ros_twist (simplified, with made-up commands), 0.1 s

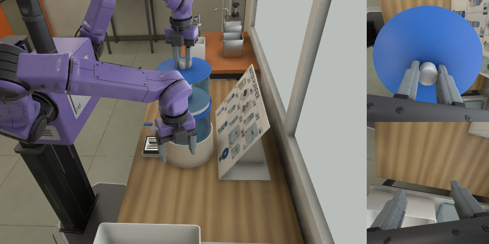R 501 -245 285, 0 0 -100, 90 44 0, 74. L 487 54 407, 0 0 -100, 98 -20 0, 30. Base. Camera 609 -789 850, -12 76 -63, 99 12 -5

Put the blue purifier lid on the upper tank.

right_twist: {linear: {x: 0.000, y: 0.000, z: 0.000}, angular: {x: 0.00, y: 0.00, z: 0.00}}
right_gripper: {position: 0.074}
left_twist: {linear: {x: 0.008, y: -0.003, z: -0.035}, angular: {x: 0.00, y: 0.00, z: 0.00}}
left_gripper: {position: 0.000}
cmd_vel: {linear: {x: 0.000, y: 0.000}, angular: {z: 0.00}}
